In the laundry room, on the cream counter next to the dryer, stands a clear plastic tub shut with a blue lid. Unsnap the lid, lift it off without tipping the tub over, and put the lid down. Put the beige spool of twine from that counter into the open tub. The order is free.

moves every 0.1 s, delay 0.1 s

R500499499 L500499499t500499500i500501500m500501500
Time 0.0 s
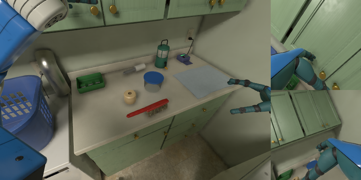C544 R585569318413528540530467589096t515488623i521606624m504606625e597623223 L455511366543516589590494457096t515512623i521394624m504394625e392550304

L503497497501501501500t500489501i500512501m500512500
L509495495503504503500i500513501
L517493493506507506500t500485501i500513501m500512500
L524493492509509509500t500487500i500512500m500512500
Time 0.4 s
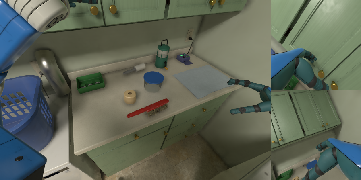C544 R585570318413528540530467589096t515488623i521606624m504606625e597623223 L459509365547515587588500453079t515501624i521407625m504405625e392550304

L528493492510511511500t500487500i500511500m500512500
L530493492511512511500t500488500i500510500m500512500e501499500
L530494492511512512500t500488500i500511500m500512500e499500499
L528495491511511512500t500490500i500512500m500512500
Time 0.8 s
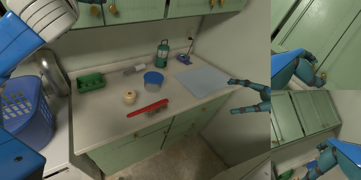C544 R585570318413528540530467589096t515488623i521606624m504606625e597623223 L473507362559511580577524440047t515484624i521423626m504422625e393550305

L527497490511510512500t500491500i500511500m500512500
L527498490512510512500t500493500i500506500m500505500
L527499491512510513500t500497500i500503500m500504500e499500499
L525500493512510513500t500497500e498499497
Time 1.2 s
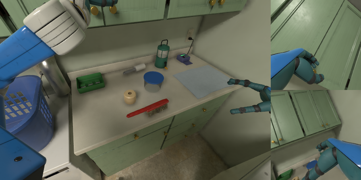C544 R585570318413528540530467589096t515488623i521606624m504606625e597623223 L483506359567510574564543437032t515477625i521431626m504430625e393551305

L523501494512509513500t500495499i500505499m500504499
L522503495512508513500t500499500i500502500m500501500
L519504497511506513500i500499500
L515505499509505511500t500501500i500498500
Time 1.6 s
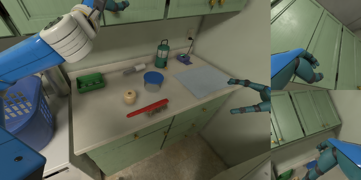C544 R585569318413528540530467589096t515488623i521606624m504606625e597623223 L492508358572512568547564439027t515474624i521433625m504432625e393551305

L509503499506503507500
L503501499503502503500
hold
hold
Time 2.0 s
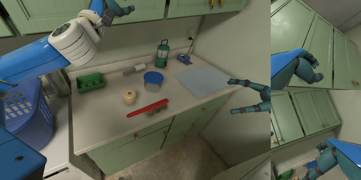C544 R585569318413528540530467589096t515488623i521606624m504606625e597623223 L495509358574513567541570442028t515475624i521432625m504432625e393552305

hold
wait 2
L499497498
L499496497
hold
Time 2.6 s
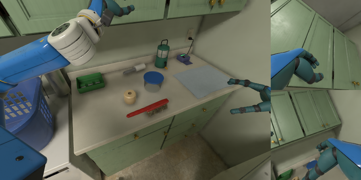C544 R585569318413528540530467589096t515488623i521606624m504606625e597623223 L495509357574513566541570441028t515475624i521432625m504432625e393552305

hold
hold
B501499500
B505494500
B514485500
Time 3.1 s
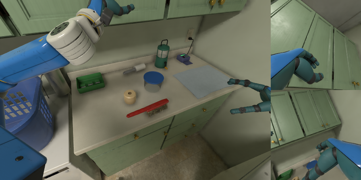C544 R585569318413529540530467589096t515488623i521606624m504606625e598623223 L495508357574513567541570442028t515475624i521432625m504432625e394552305

R503500500 B524474500
B531465500
B537459500
B539457500
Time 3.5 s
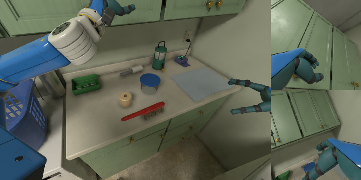C544 R587569318413529540530467589096t515488623i521606624m504606625e603623225 L496509357574512566541570441028t515475624i521432625m504432625e400552308

B539458500
B535462500
B529469499
B520478499
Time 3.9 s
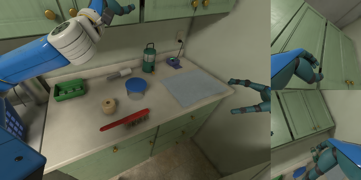C544 R585570317413528540530467590096t515488623i521606624m504606625e597623223 L495509357573513567540570441028t515475624i521432625m504432625e392552305

B511489500
hold
hold
hold
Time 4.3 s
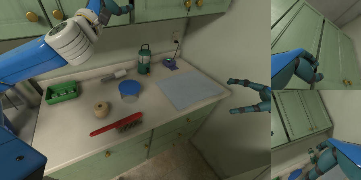C544 R584569317413528540530467590096t515488623i521606624m504606625e596623223 L494508357574513567541570442028t515475624i521432625m504432625e390552304

hold
hold
hold
hold
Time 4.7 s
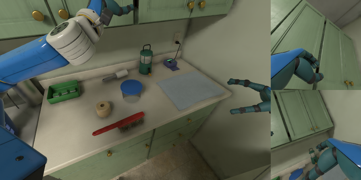C544 R585569317413528540530467590096t515488623i521606624m504606625e597623222 L495509357574513566541570441028t515475624i521432625m504432625e393552304

hold
hold
hold
hold
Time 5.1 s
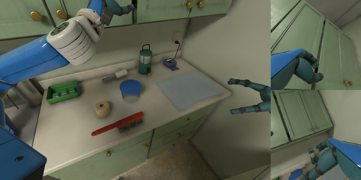C544 R585569318413528540530467589096t515488623i521606624m504606625e597623223 L495508357574513567541570441028t515475624i521432625m504432625e392552305

Rt500499499i500502499
Rt500492497i500509496m500505498
Rt498485492i500519489m500514492
Rt499480487i500523484m500517488
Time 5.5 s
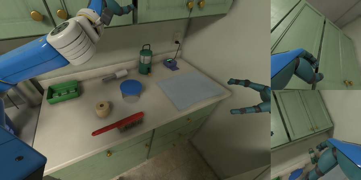C544 R585569317413528540530467589096t515481621i521611622m504611623e597623223 L495509357574513566541570441028t515475624i521432625m504432625e393552305

Rt501482487i500518487m500516488
Rt500490491i500511490m500512490
Rt501495495i500504495m500508494
Rt500498496m500504496
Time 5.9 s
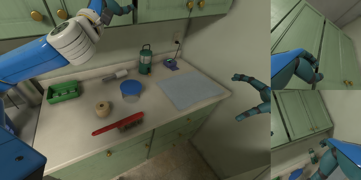C544 R585569317413528540530467589096t515465608i521630609m504627611e597623223 L495509357574513566541570441028t515475624i521432625m504432625e393552305

Rt501500499i500498501m500499500
R497499501t500504504i500498502m500499501 L502501497506502504500
R494501504t500509507i500493505m500497502 L504505496516505510500
R489503509500499500500t500503503i500495504m500496504 L506510495523507515500
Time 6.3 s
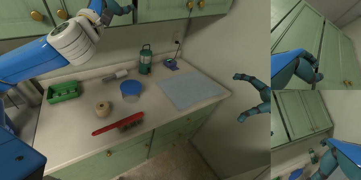C544 R585570318413528540530467589096t515466609i521628609m504629610e596623223 L495509357574512566537575445028t515475624i521432625m504432625e391553303

R484505513t500505502i500494503m500497501 L506513494525507517500
R479507518499498500500t500514508i500488506m500493503 L507516493526506518500e491516488
R476509521499498501500t500501501i500498501m500499500 L507517494525506518500
R475510523500498501500t500507504i500494503m500497502 L507519493525506518500
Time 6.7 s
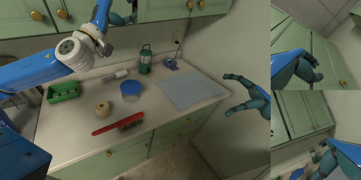C544 R577573325412528537528468591096t515477616i521617616m504622613e594624228 L499515354578508562509597477028t515475624i521432625m504432625e387559298

R474510523500498500500t500492496i500507497m500502501 L507520493525505518500
R473510524499498500500t500499500i500501500m500500501 L507522493525504519500
R474510524499498500500t500493497i500506497m500502500 L507523493525504519500
R474510523500498501500 L507526495524503519500
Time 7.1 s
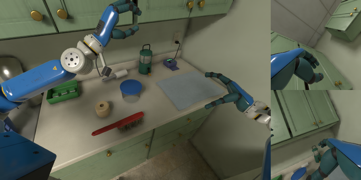C544 R566577335410528534525469592096t515473614i521621614m504624614e591626234 L502524352580508560482598511028t515475624i521432625m504432625e390576296

R474510524500498501500e485503519 L506529497524502520500
R474510524499498500500e484502520 L505531497524502521500
R474510524499498500500e486501520 L505531496525503521500
R474510523499498500500 L504532495525503521500
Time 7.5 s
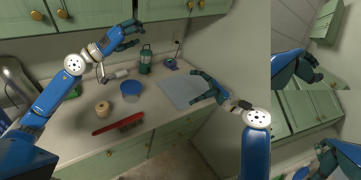C544 R555582345409528531522470593096t515469613i521623612m504625613e585627242 L504537351579510561457580542028t515475624i521432625m504432625e407602293

R473510523500498500500 L503533496524503521500
R474510523500498500500 L501534498522503522500
R473511523500498500500 L501535499522503523500
R474512523499498501500e499495515 L500536501522503523500
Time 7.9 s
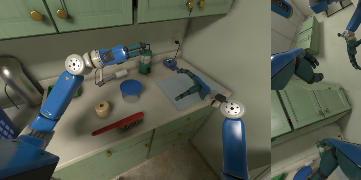C544 R544587355408527528519470594096t515469613i521624612m504625613e580626249 L505552351577514562439546565028t515475624i521432625m504432625e407603293

R475514523e501494514 L499537502522503523500
R477515523499499500500e495495516 L498538502521504524500
R476515522500498500500e492496517 L496538503520504524500
R476515521500498501500e500494517 L494538504520504525500
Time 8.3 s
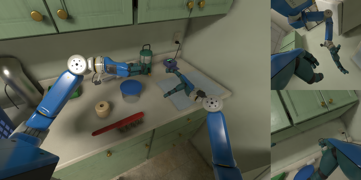C544 R534593364407527525517471594096t515469613i521624612m504625613e578624255 L504568352575520563435504576028t515475624i521432625m504432625e403598293

R478516520499498501500e500494515 L493538506519504525500
R481516518e495494515 L492538506519504525500
R481515517500498500500e498493516 L491538506518504526500
R481516516500498500500e500492516 L489537506517504526500
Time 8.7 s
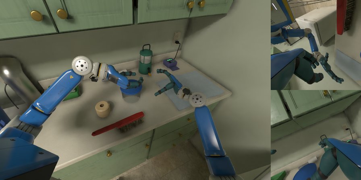C544 R525600372406526522514472595096t515469613i521624612m504625613e578622261 L500585355570529566445462575028t515475624i521432625m504432625e399592295

R482516516499498500500e498492517 L487536507515504527500
R483517516e498491517 L485536507514504528500
R482518516499499501500e497490517 L484535508513504529500
R483518516500498501500e498489518 L483534507513504529500
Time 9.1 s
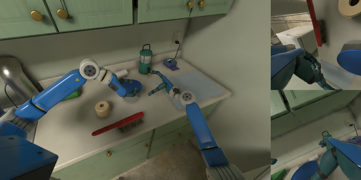C544 R518608379405526519512473596096t515469613i521624612m504625613e578618267 L494600359560540569471431566028t515475624i521432625m504432625e397585298

R483519515e497488519 L482532507512504529500
R486518514500499500500e493490517 L480530507510504530500
R488515512499499500500 L479528506508504531500
R491511508 L481524504506502527500
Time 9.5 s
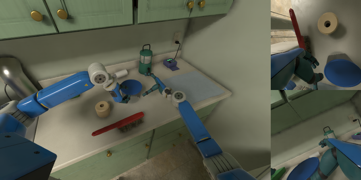C544 R511616385405526517510474596096t515469613i521624612m504625613e575615274 L485614362545552572507417556028t515475624i521432625m504432625e399580302

R494507505 L485517503505501520500
R497503502500500500500 L491509501503501512500
L497503499
L500500498500500502500
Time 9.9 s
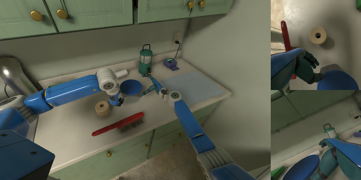C544 R510618387405526516509474596096t515469613i521624612m504625613e572614275 L480620363536557574524418552028t515475624i521432625m504432625e400579304

hold
hold
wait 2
R501498498 L502498499
R502497497 L503498499
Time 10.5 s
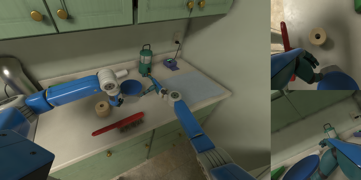C544 R510618387405526516509474596096t515469613i521624612m504625613e572614275 L480620363535557574525418552028t515475624i521432625m504432625e401579305

hold
hold
L501499498
hold
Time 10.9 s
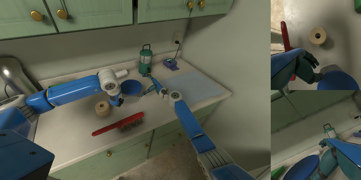C544 R510618387405526516509474596096t515469613i521624612m504625613e572614275 L481620363535557574525418552028t515475624i521432625m504432625e401579305

L501499499
R498504499 L503500502
R495511499 L505501505
R491520499 L506502507
R490526499 L506502507
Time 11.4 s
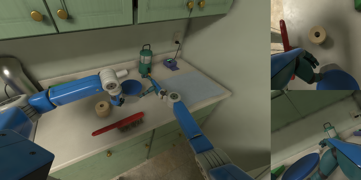C544 R508622387405526516509474596096t515469613i521624612m504625613e569615275 L482621365535557574525418552028t515475624i521432625m504432625e403579306

R487529498 L505501506
R486527498 L504500505
R486520499 L503499504
R488513500 L503499504
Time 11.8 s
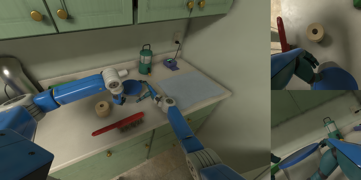C544 R502634387405525516509474596096t515469613i521624612m504625613e560615276 L484622368535557574525418552028t515475624i521432625m504432625e405580307

R489508500 L504498504
R489505499e494496507 L504498504
R490503500e497495507 L504498504
R491501500e497495507 L503499504
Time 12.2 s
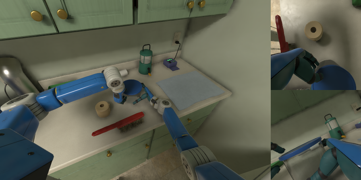C544 R497637387405526516509474596096t515469613i521624612m504625613e557614278 L485622371535557574525418552028t515475624i521432625m504432625e407580308

R493500499 L503499502
R497499498500499500500
L501498499
hold
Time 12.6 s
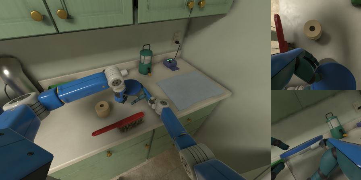C544 R496637387405526515509474596096t515469613i521624612m504625613e557613279 L485622371535557574525418552028t515475624i521432625m504432625e408580309

hold
L498498501t500496500i500504500m500505500
L496497502
Lt500496500i500504500m500505500
L499498500t500496500i500505500m500505500
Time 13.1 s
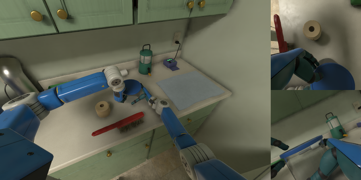C544 R496637387405526515509474596096t515469613i521624612m504625613e557613279 L484621372535557574525418552021t515472624i521435625m504436626e407580309

Lm500505500
Lt500497500i500505500m500500499
Lt500496500i500505500m500499499
Lt500501500i500505500
